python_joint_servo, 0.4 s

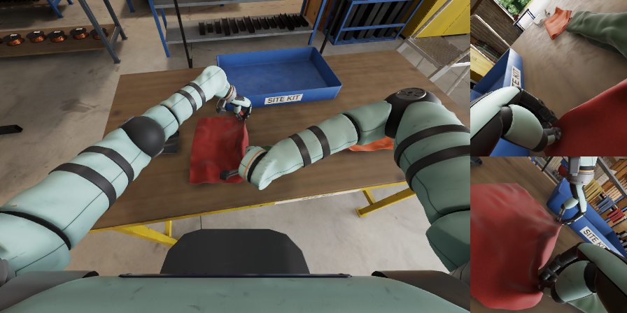R joints 78 35 -96 124 67 -109 154, 373 -44 44, 0 2 -100, 100 -8 0, 0, tips 13 39 102, 17 50 105, 4 51 104. L joints 69 8 -42 34 96 -69 -31, 596 -28 30, -2 0 -100, -31 95 0, 0, tips 13 -33 103, 18 -45 105, 4 -47 104. Torso joints 304. Base. Head 0 55. Camera 100 0 557, 52 0 -86, 0 -100 0
right.servo_j([1.356, 0.610, -1.668, 2.166, 1.173, -1.907, 2.694])
right.gripper.move(0.000)
right.move_thumb(0.013, 0.039, 0.102)
right.move_index(0.017, 0.050, 0.105)
right.move_middle(0.004, 0.051, 0.104)
left.servo_j([1.208, 0.138, -0.738, 0.593, 1.672, -1.201, -0.532])
left.gripper.move(0.000)
left.move_thumb(0.013, -0.033, 0.103)
left.move_index(0.018, -0.045, 0.105)
left.move_middle(0.004, -0.047, 0.104)
torso.move(0.304)
base.move(0.000, 0.000, 0.000)
head.move(0.000, 0.959)

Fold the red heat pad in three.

right.servo_j([1.337, 0.601, -1.679, 2.154, 1.148, -1.903, 2.695])
right.move_thumb(0.014, 0.046, 0.100)
right.move_index(0.018, 0.046, 0.103)
right.move_middle(0.004, 0.049, 0.103)
left.servo_j([1.232, 0.093, -0.716, 0.486, 1.697, -1.200, -0.631])
left.move_thumb(0.014, -0.040, 0.101)
left.move_index(0.017, -0.040, 0.103)
left.move_middle(0.004, -0.046, 0.104)
